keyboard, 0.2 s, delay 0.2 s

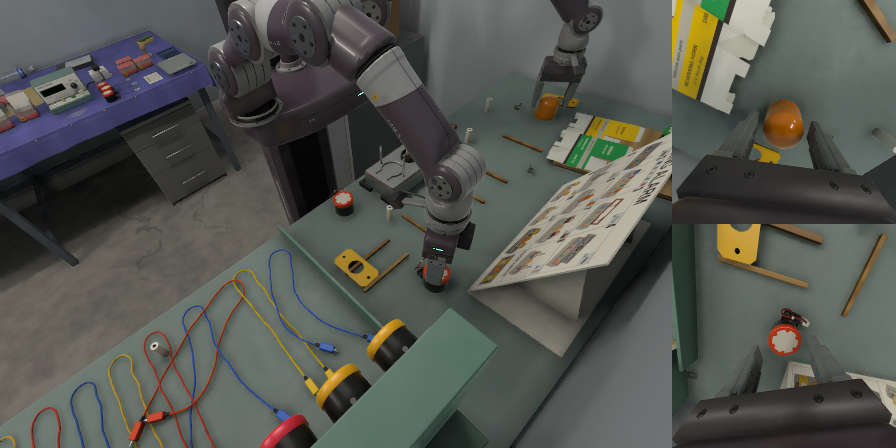R 124 543 350, 0 100 0, 40 -1 92, 63. L 552 575 892, 0 100 0, -94 0 34, 68. Base. Camera 618, -10 75 65, 99 13 0

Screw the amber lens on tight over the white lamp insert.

L> f1
